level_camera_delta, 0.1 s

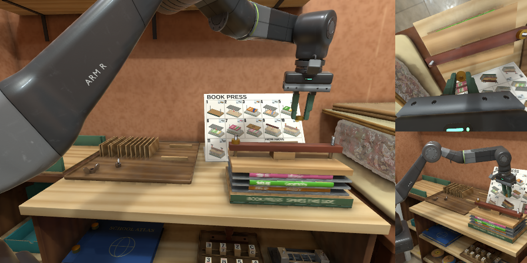R 298 95 571, 3 99 17, -96 -2 28, 23. Base. Camera 1118, 0 24 97, 100 0 0

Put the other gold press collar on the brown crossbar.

R551494476501521498478 B500500500
